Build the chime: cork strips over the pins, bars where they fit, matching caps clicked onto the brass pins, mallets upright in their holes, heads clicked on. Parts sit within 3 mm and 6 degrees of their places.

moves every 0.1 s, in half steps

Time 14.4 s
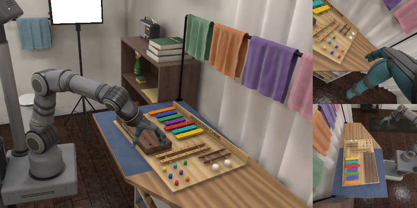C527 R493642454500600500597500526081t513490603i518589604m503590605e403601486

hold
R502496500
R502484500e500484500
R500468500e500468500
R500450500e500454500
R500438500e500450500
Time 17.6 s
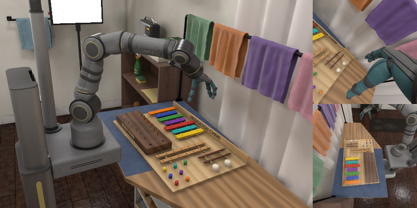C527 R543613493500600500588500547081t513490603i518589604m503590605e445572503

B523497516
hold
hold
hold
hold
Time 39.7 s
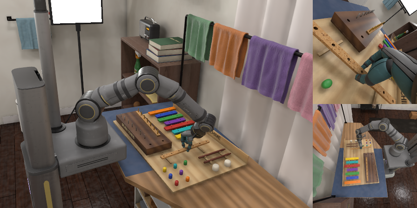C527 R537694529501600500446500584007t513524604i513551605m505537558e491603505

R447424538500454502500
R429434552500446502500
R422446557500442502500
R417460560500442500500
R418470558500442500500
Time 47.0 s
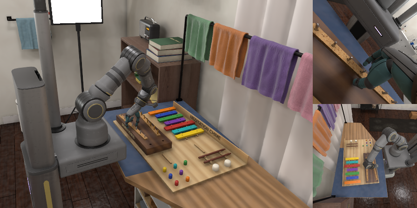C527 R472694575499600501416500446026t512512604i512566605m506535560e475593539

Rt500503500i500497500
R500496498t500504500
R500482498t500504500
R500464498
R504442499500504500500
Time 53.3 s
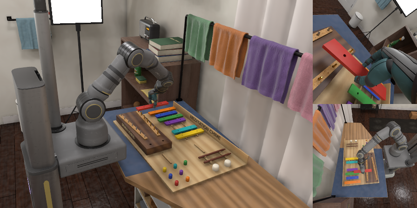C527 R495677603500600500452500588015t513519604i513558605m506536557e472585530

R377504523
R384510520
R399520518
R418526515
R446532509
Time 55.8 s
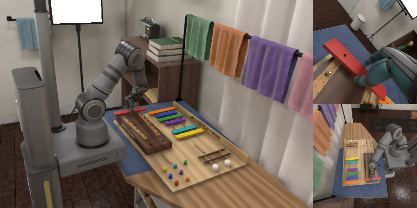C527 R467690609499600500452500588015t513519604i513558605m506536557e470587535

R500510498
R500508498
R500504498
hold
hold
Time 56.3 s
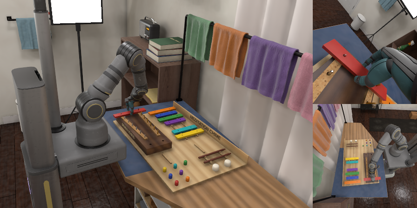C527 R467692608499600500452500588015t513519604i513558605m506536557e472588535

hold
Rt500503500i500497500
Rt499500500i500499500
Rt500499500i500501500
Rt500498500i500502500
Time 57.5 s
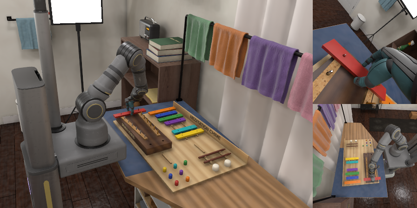C527 R467692609499600500452500588020t513516605i512562606m505536561e472588535

hold
R500490498m500500501
R500474498
R508456502
R518442509500500498500
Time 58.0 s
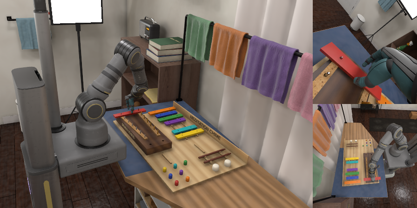C527 R467688609499600500452500588020t513516605i513562606m505536562e469586534

R542442523
R572454543501500496500
R597472557503500495500
R610488565504500493500
R614498565504500493500e533556549
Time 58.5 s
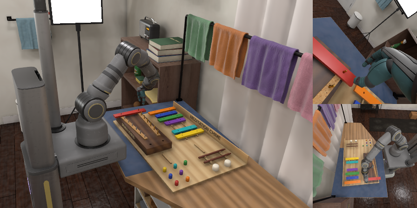C527 R485680620503600502452500588020t513516605i513562606m505536562e470588538

R614508565504500491500
R612518565504500491500
R608530564504500491500
R596540555504500493500
R578552544504500493500
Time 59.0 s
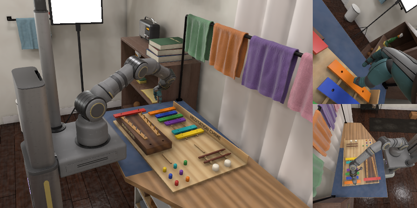C527 R508685634508600503452501588020t513516605i513562606m505536562e477607550

R554554530
R531550518
R515536508
R504520501502500499500
hold
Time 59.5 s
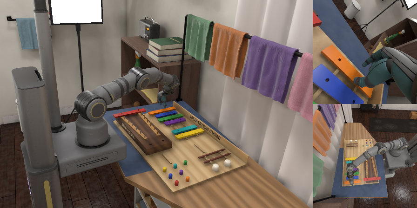C527 R514694637510599505452501588020t513516605i513562606m505536562e480621554

hold
hold
R500512498
R500526498502500499500
R500536498
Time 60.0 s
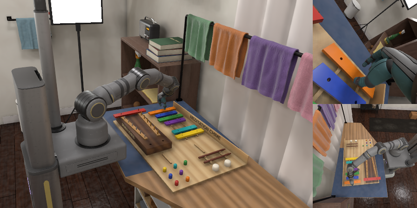C527 R513697637511599506452500588020t513516605i513562606m505536562e480622554

R500536498
R500530498
R500522498
R500512498
hold
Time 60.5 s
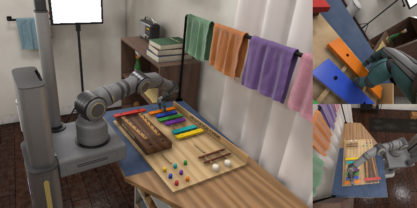C527 R514703637511599506452500588020t513516605i513562606m505536562e481625555

R500500500
hold
hold
Rt500503500i500495500
Rt500506500i500493500
Ri500493500
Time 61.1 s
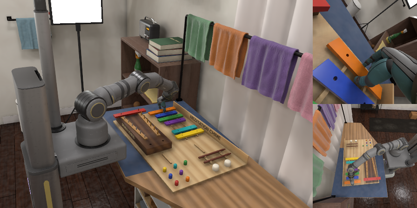C527 R513703637511599506452500588016t513519605i512559606m505536562e481626555

Rt500501500i500497500
Rt501504499i501493498m500501499
Rt501505499m500500498
R500496498t501507498i501492498m500500497
R500486498t500507499
R500472498m500500497
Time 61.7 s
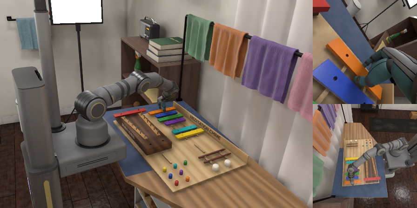C527 R513702637511599506452500588015t513519605i513557606m505536559e481625555

R499450496
R492434490
R477420478
R458418463
R440424444
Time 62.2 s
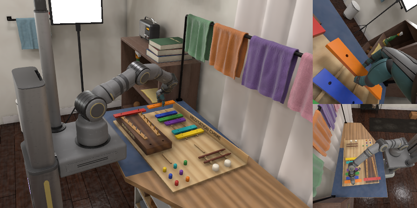C527 R510689634511599506452500588016t513519605i513557606m505536557e479611550

R427436430
R417452421e458394438
R411464418
R408476415
R408486415
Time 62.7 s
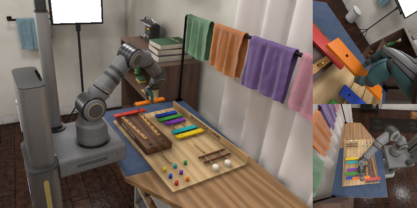C527 R492678618511599507452500588016t513519605i513557606m505536557e471588536

R409498418
R414506423
R426516432
R440524444
R462530462
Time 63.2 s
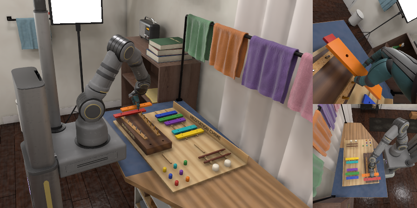C527 R475680602511599506452500588016t513519605i513557606m505536557e464579525

R479530478
R492520492
hold
hold
R500500498
hold
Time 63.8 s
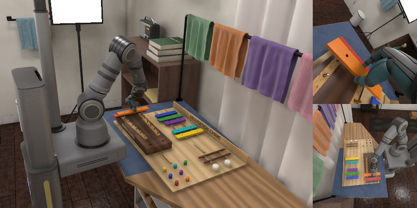C527 R472684599511599506452500588016t513519605i513557606m505536557e466580525

hold
hold
R500502500
R501508502
R501510502
R502510500
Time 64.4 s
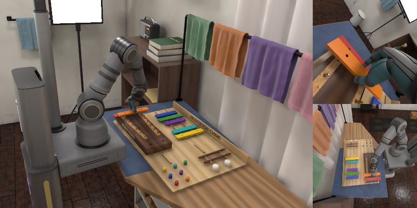C527 R472686599511599506452500588016t513519605i513557606m505536557e467581525

R500508498
R500506498
R500508500
R502510500
R502510500
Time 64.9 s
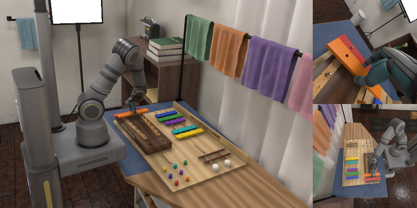C527 R472688599511599506452500588016t513518605i513557606m505536557e469582525

R502508499
R500508498
R500510498
R500512500
R500512500
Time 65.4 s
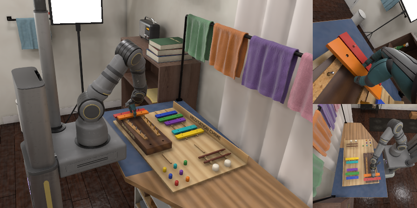C527 R472691599511599506452500588016t513518605i513557606m505536557e472584526

R502510499
R502508499
hold
R500502500
hold
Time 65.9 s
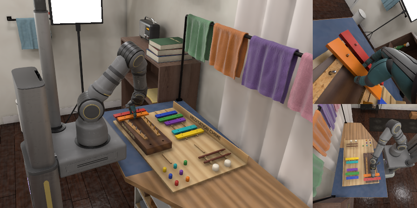C527 R472693599511599506452500588016t513518605i513557605m505536557e474585526

hold
Ri500494499m500501499
hold
hold
Rt501505499i501496499
Rt500502500i500499500
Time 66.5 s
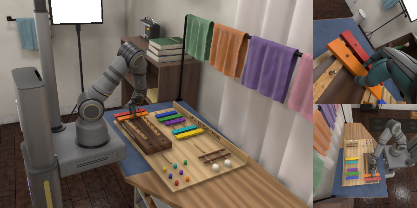C527 R472693599511599506452500588016t513518605i512557606m505537556e474585526

Rt500499500i500501500
Rt500498500i500501500
Rt500498500i500502500
Rt500498500i500503500
Rt500497500i500505500
Rt500498500i500506500
Rt500499500i500506500
R500500500i499507500
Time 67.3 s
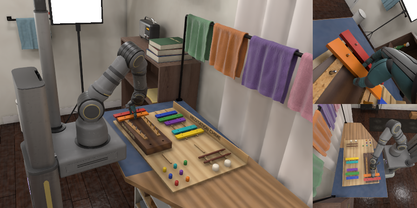C527 R472693599511599506452500588021t512514605i513559605m505537556e474585526

hold
Ri499508500
R500496502
R500480502i499508501
R502464500500500502500i499508501
R514444495i500507501
